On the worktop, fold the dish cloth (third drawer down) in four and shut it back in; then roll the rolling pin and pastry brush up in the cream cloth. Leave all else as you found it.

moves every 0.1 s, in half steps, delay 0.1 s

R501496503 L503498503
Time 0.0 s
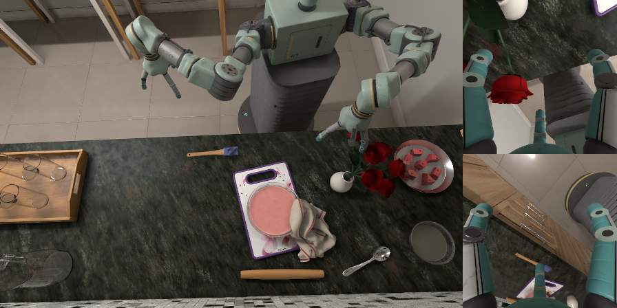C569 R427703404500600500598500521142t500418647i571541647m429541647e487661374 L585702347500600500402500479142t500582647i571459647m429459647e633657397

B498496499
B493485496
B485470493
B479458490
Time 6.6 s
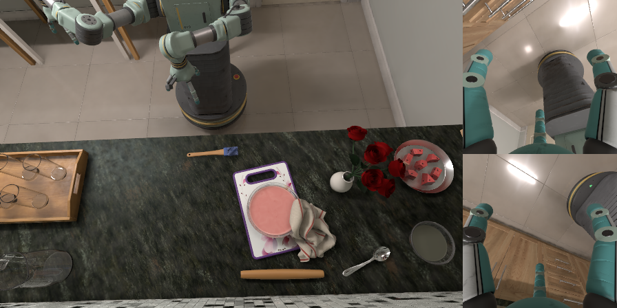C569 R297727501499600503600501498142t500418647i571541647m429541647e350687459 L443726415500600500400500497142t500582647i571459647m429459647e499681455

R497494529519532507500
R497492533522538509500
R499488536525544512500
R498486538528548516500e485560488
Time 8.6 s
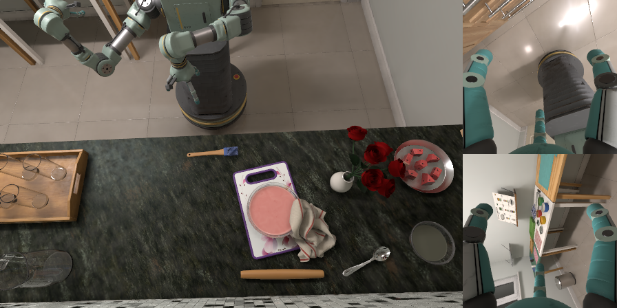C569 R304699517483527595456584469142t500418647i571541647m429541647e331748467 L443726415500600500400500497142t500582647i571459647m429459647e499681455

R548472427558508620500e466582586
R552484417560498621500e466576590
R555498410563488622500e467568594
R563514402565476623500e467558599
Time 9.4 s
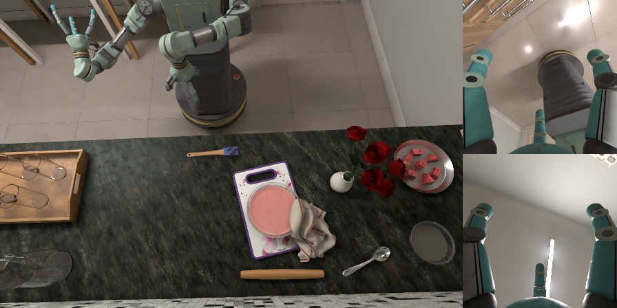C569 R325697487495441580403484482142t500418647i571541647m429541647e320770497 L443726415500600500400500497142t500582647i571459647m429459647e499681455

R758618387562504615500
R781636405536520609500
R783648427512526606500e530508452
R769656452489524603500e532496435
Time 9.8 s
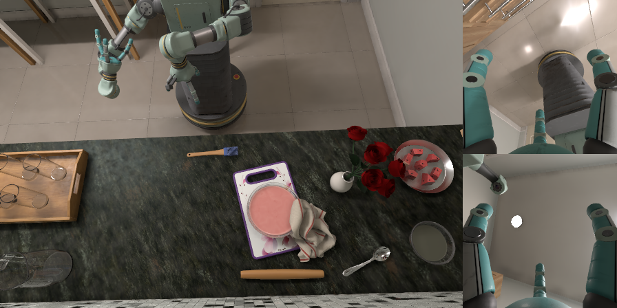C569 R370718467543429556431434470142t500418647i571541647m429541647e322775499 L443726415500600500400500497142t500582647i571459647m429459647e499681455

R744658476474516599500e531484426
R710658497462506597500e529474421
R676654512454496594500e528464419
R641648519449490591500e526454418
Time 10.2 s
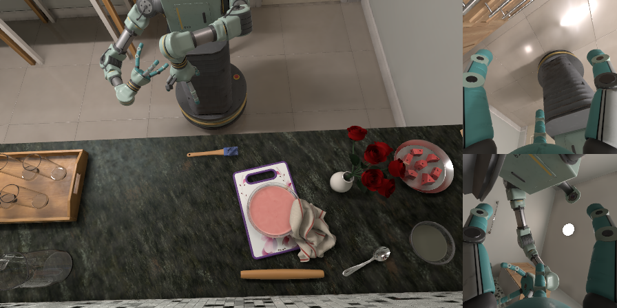C569 R403741465571463560467407482142t500418647i571541647m429541647e325773491 L443726415500600500400500497142t500582647i571459647m429459647e499681455

R608642521446486588500e524444419
R577634518443484585500e522438423
R548628508442484580500e522434427
R527618498443486579500e520432435
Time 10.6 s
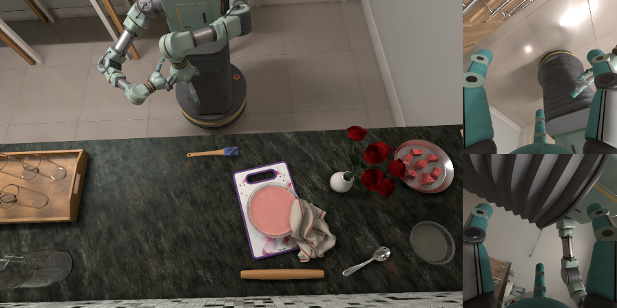C569 R420766469571515569513401508142t500418647i571541647m429541647e329766480 L443726415500600500400500497142t500582647i571459647m429459647e499681455

R508610486443488572500e519432441
R493598474443490568500e517432446
R482586465443492561500e517432451
R473574455443492557500e515434457
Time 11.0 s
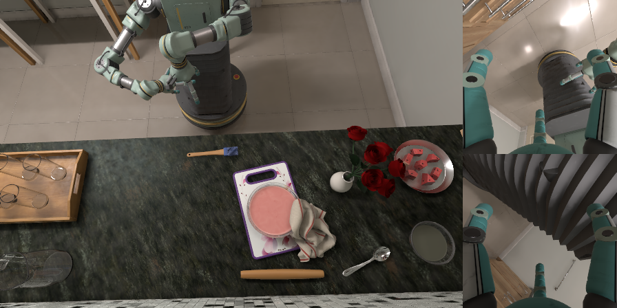C569 R420785466552559562547420537142t500418647i571541647m429541647e332756470 L443726415500600500400500497142t500582647i571459647m429459647e499681455

R467562448445494551500e515436463
R463550442447494548500e513438467
R463538442449496542500e514440471
R463528442453496537500e512444475
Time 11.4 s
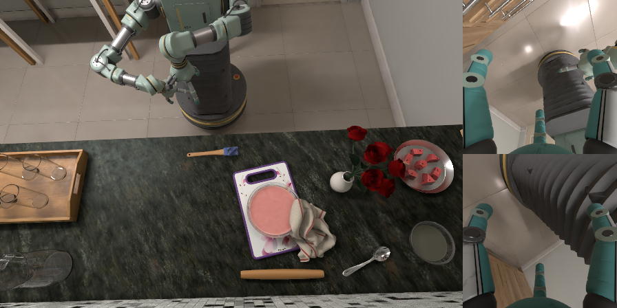C569 R414796456527588539565453560142t500418647i571541647m429541647e334744463 L443726415500600500400500497142t500582647i571459647m429459647e499681455

R465518443454496534500e511446478
R466512445458496529500e509450482
R469506449462496526500
R473502455468498522500
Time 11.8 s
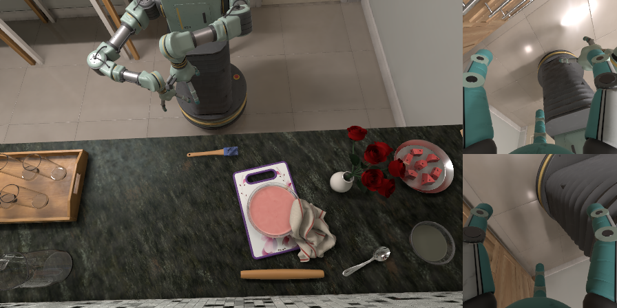C569 R408800448513597521569476569142t500418647i571541647m429541647e335738461 L443726415500600500400500497142t500582647i571459647m429459647e499681456

R477498461472498517500
R481496467477498515500e506470491
R483494472480498512500
R487494478486498509500
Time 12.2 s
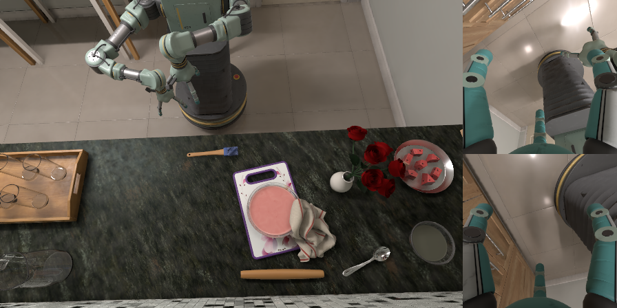C569 R404800441504600506569493572142t500418647i571541647m429541647e336733460 L443726415500600500400500497142t500582647i571459647m429459647e499681456

R493494486489498506500
hold
hold
hold
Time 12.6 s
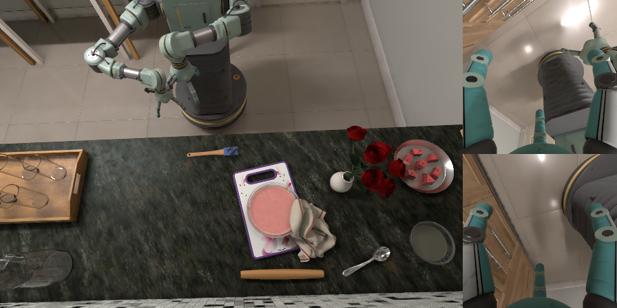C569 R403800438500600500569500573142t500418647i571541647m429541647e336730459 L443726415500600500400500497142t500582647i571459647m429459647e499681456

hold
hold
hold
R503496503
R503494503
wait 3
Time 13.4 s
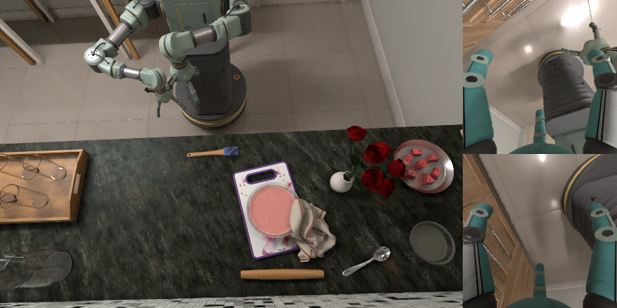C569 R403799438500600500569500573142t500418647i571541647m429541647e336730459 L443726415500600500400500497142t500582647i571459647m429459647e499681456

Rt500502500i499499500m501499500 L504506500499494502500t500498500i498501500m502501500
Rt500510500i491495500m508495500 L506518496499486504500t500490500i491505500m509505500
Rt500512500i490494500m510494500 L511540489496472509500t500488500i490506500m510506500
Rt500510500i491495500m509495500 L514562482497456514500t500489500i490506500m510506500
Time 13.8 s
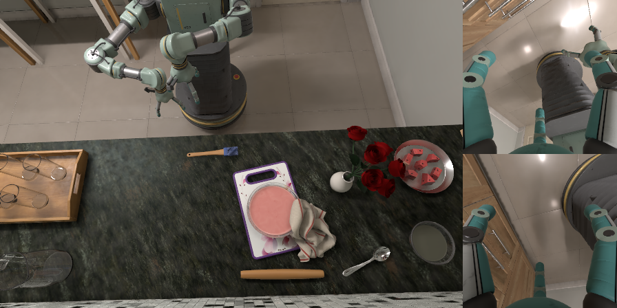C569 R403799438500600500569500573135t500425647i565538647m434538647e336730459 L443728414499600500400499493135t500576647i565462647m435462647e500682455

Rt500507499i491495499m509495499 L517586472494440519500t500493500i491505500m509505500
Rt500506500i491495500m509495500 L520604465493428523500t500494500i490505500m510506500
Rt500505500i491495500m510495500 L522614461492420527500t500495500i490505500m510506500
Rt500506500i490494500m510494500 L524618462492416527500t500494500i491506500m510505500
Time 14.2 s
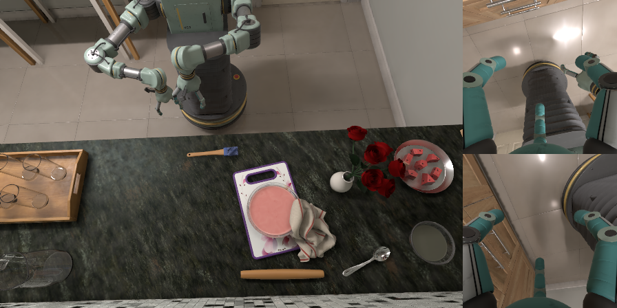C569 R403799438500600500569500573110t500435647i554531647m446531647e336730459 L445741409490599495408489463109t500565647i553469647m447469647e508692451

Rt500507500i490494500m510494500 L524620462491414529500t500493500i490506500m510506500e566624485
Rt500508500i490494500m510494500 L521620463492414527500t500492500i490506500m510506500e557628492
Rt500508500i490494500m510494500 L522620461491414529500t500492500i490506500m510506500
Rt500508500i490494500m510494500 L522620461492412527500t500492500i490506500m510506500
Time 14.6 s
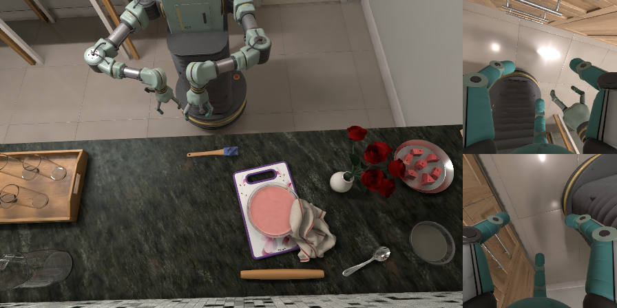C569 R403799438500600500569500573087t500443647i542524647m458524647e336730459 L448760403481597484436475427086t500556647i542476647m459476647e519710448

Rt500508500i489494500m510494500 L522620461492412527500t500492500i490506500m510506500
Rt500508500i489494500m511494500 L519620462492414527500t500491500i489506500m511506500
Rt500512500i489494500m511494500 L519622462491414529500t500489500i495503500m505503500
Rt500512500i495497500m505497500 L519622462491414529500t500488500i495503500m505503500
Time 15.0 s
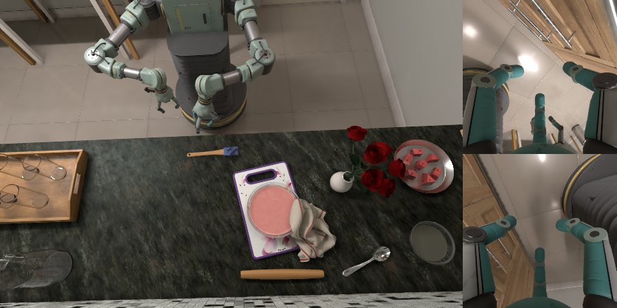C569 R403799438500600500569500573061t500454647i530517647m470517647e336730459 L451779396478593470479465409060t500546647i530483647m470483647e524729449

Rt500512500i495497500m505497500 L519622462491414529500t500487500
Rt500512500 L519622462492414527500t500497499i494503499m506503499e486596520
Rt500503499i494496498m506496498 L519620462492414527500t500490497i485508495m514508495e478576517
Rt500510497i485491494m515491494 L517620462492414527500t500496499i496502499m503502499e470556512
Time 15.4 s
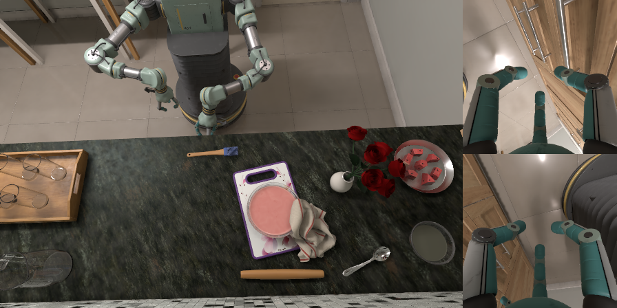C569 R403799438500600500569500573041t500469647i524514647m476514647e336730459 L454799389482588456527462412045t500534647i525486646m475486646e525746452

Rt500503499i498499499m503499499 L517622462492414527500t500491498i493504497m507504497e459548505
Rt500509498i493496497m507496497 L517620462492416527500t500501501i508496502m492496502e450542502
Rt500499502i508505503m492505503 L517608464490422524500m493496502e442538501
L515592467491430522500e440530500
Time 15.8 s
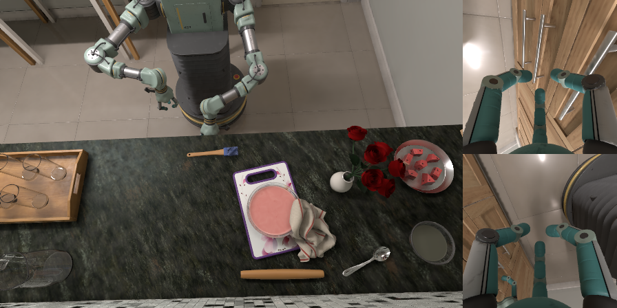C569 R403799438500600500569500573024t500476645i516509644m484509644e336730459 L457818382492584447568465435035t500528645i521488645m479488645e520754453

L511570477493446517500t500501501e448524501
L508548486495462513500e460518499
L506526491
L503510497499490504500
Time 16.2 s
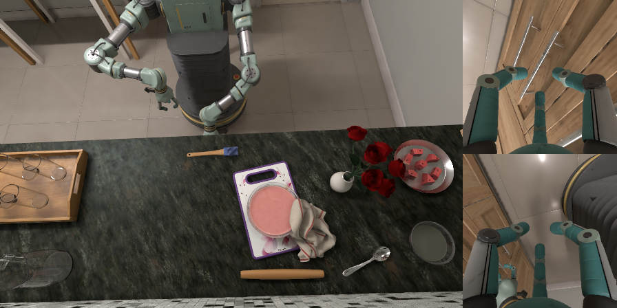C569 R403799438500600500569500573037t500473647i523513646m477513646e336729459 L459829378501582443586471459044t500530647i526485646m474485646e512758453

hold
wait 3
L501496503
L501494503
hold
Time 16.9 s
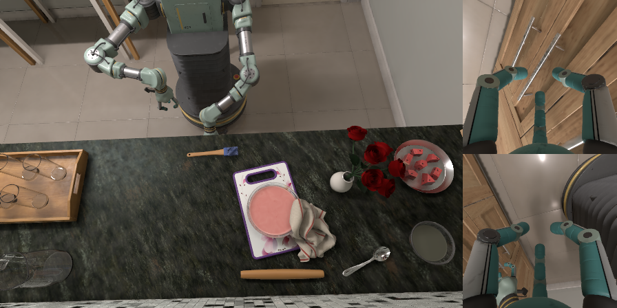C569 R403799438500600500569500573038t500473647i523513646m477513646e336730459 L459830378501582443588471461044t500530647i526485646m474485646e511759453

L501494503
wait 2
L503500499
L501504496e486498497
L503514488e476496495
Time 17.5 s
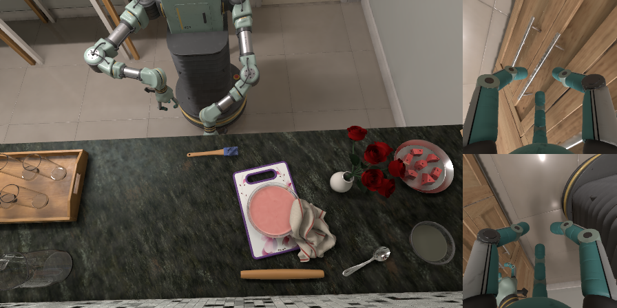C569 R403799438500600500569500573038t500473647i523513646m477513646e336730459 L459830378501582443588471461044t500530647i526485646m474485646e511758453

L501524481e465496495
L501536470e449504497
L501544464e436510498
L502550458e421520505
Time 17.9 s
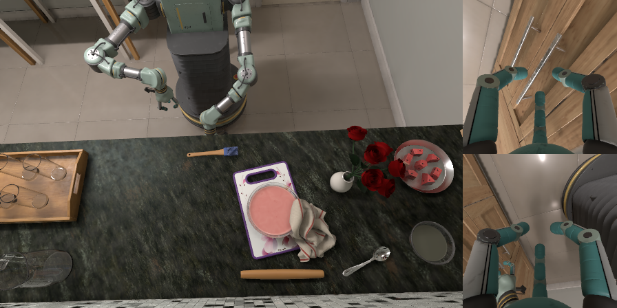C569 R403799438500600500569500573038t500473647i523513646m477513646e336729459 L459833375501582443588471461044t500530647i526485646m474485646e507758452

L504550457
L503544460
L503538467
L503526477
